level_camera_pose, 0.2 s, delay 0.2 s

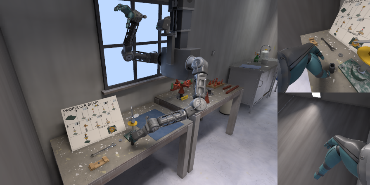R -95 -85 1048, -31 58 -76, -33 -81 -48, 96, tips 15 -12 123, 21 106 124, 4 106 125, -13 107 122. L -57 771 949, -23 87 44, 89 0 46, 31, tips 15 -15 125, 15 -79 125, 6 -44 74, -10 -41 66. Base. Camera 851, -1 37 93, 100 3 0
R476479512469558424467419452096t500500500i500500500m500500500r500500500 L486693487477587544589500546031t500500500i500500500m500500500r500500500 B500500500

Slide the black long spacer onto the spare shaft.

L486694487477587544589500546032i501499500
